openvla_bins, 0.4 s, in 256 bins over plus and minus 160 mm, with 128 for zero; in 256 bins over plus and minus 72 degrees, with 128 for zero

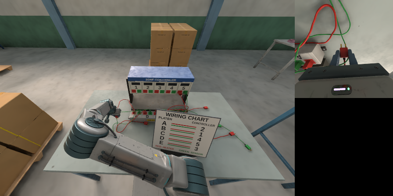R -260 149 834, 2 46 89, -100 -4 5, 27. Base. Camera 766, 0 -71 -70

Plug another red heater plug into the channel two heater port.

121 123 126 117 136 148 0 128 128 128
